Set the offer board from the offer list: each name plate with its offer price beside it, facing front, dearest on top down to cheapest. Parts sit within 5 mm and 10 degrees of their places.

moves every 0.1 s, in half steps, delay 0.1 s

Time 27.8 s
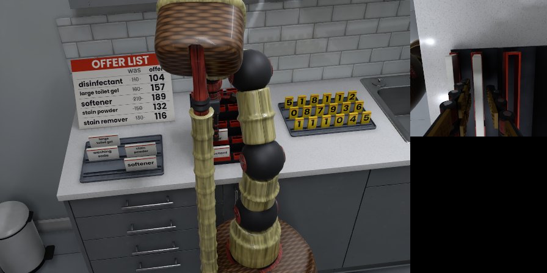C539 R500760567500600500489500599027e525640479

hold
R502492498
R502482498
R500464498
R500444498
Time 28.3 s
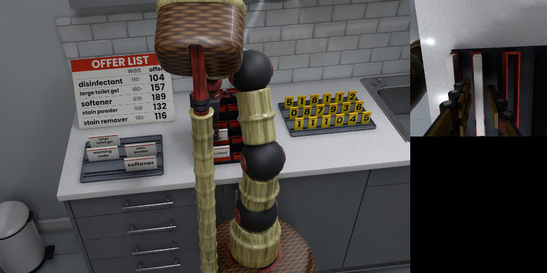C539 R500759567500600500489500599027e525639478

R486428499
R462420499
R434432500
R410456502
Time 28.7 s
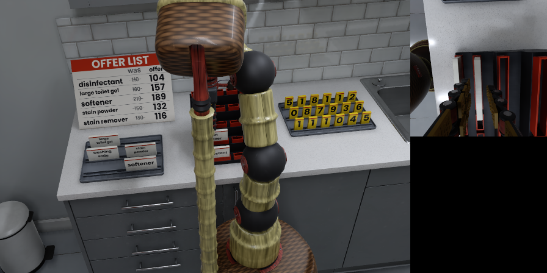C539 R496745567500600500489500599027e526638473

R394482502
R390502500
R392512500
R394518500
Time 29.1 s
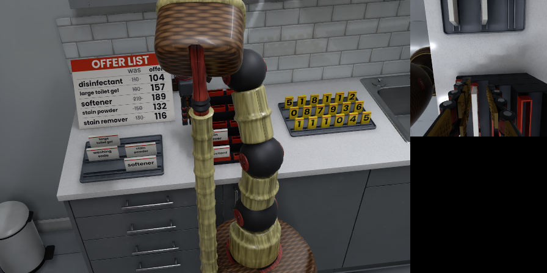C539 R475740567501600500489500599027e520639478

R396522499
R396526499
R398532499
R402540501
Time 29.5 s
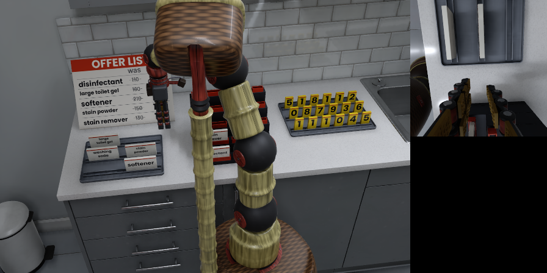C539 R452745568501600500489500599027e510642487

R416548500
R432550500
R454550500
R470544499
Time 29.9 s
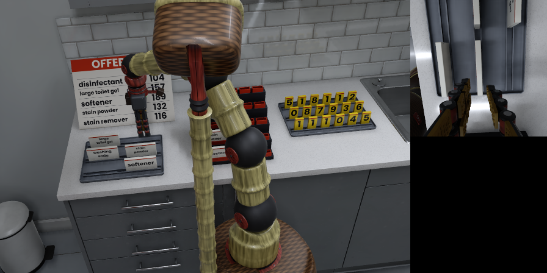C539 R433755568501600500489500599027e498648494

R486536499
R496524498
R502512498
hold
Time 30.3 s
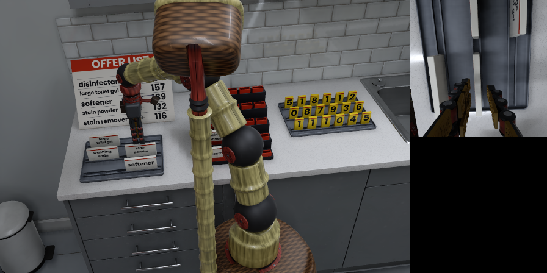C539 R429763568500600500489500599027e494651497

R502498500
hold
hold
R504504500
R504514498
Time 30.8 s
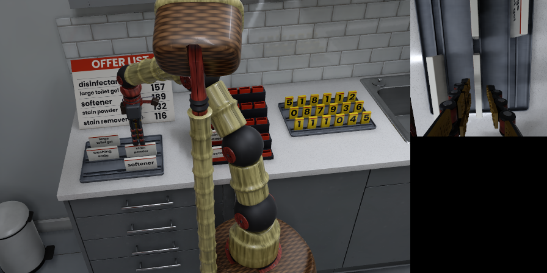C539 R429764568500600500489500599027e494651497

R504528498
R504536498
R504536500
R502530500
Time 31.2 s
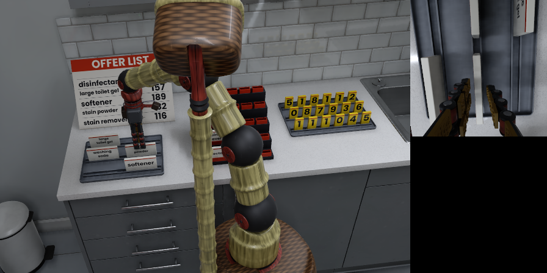C539 R429769568500600500489500599027e493653498

R502518500
R502510498
hold
hold
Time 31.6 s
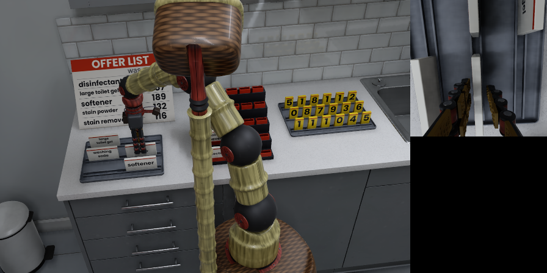C539 R429775568500600500489500599027e491654500

R504496500500498500474
hold
hold
hold
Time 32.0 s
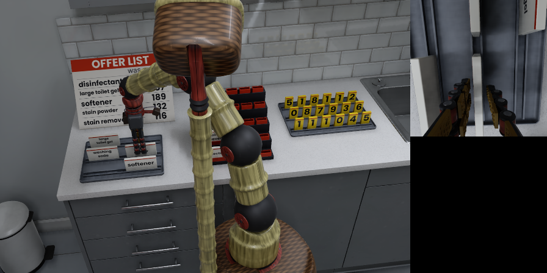C539 R429775568500600500488500599027e491654500

R502496498
hold
hold
hold
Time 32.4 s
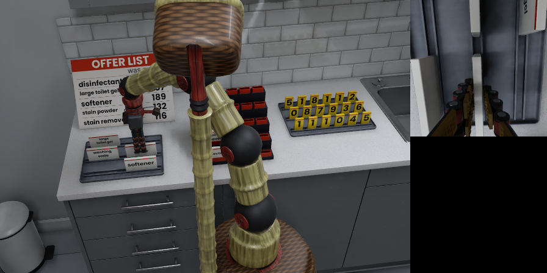C539 R429775568500600500488500599012e491654500

hold
hold
hold
R504486500
